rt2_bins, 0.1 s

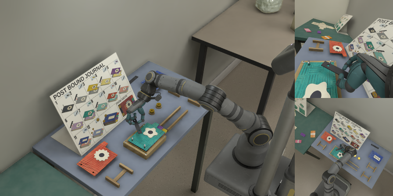R 521 219 75, -34 25 -90, 60 80 0, 6, tips 15 25 90, 16 51 92, 5 38 53. Base. Camera -220 1197 1264, 44 -63 -64, -80 -60 4

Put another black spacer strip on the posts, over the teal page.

0 124 133 128 128 128 142 255 128 128 128 128 128 128 128 128 128 128 128 128
